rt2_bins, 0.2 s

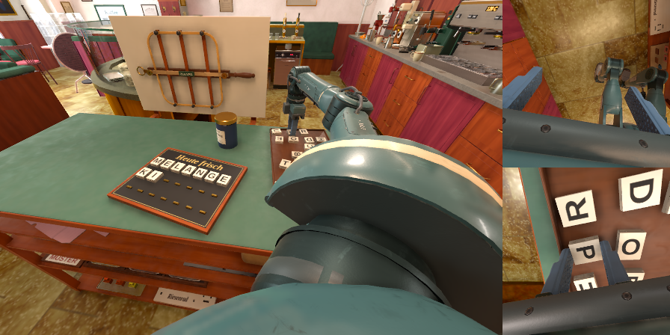R 343 -743 25, 0 0 -100, -64 77 0, 37. L 309 349 190, 0 0 -100, 0 -100 0, 110. Base. Head -55 40. Camera 78 -70 412, 44 -63 -64, -82 -57 0

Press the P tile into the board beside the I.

0 128 128 128 128 128 128 193 128 128 128 128 128 128 0 128 128 128 128 128
